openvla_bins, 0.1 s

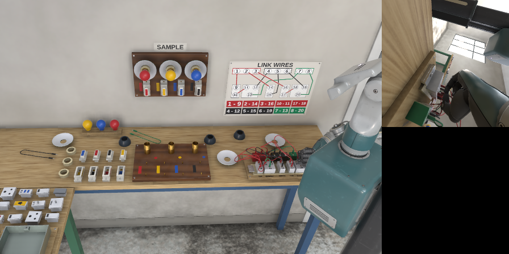R 455 137 1455, -91 17 38, -21 61 -77, 0, tips 16 39 106, 19 53 107, 7 45 62, -10 43 56, -22 42 51. Base. Camera 1916, 3 -78 -63

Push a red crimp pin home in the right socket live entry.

128 128 128 128 128 128 0 128 128 128 128 128 128 128 128 128 128 128 128 128 128 128 128 128 128
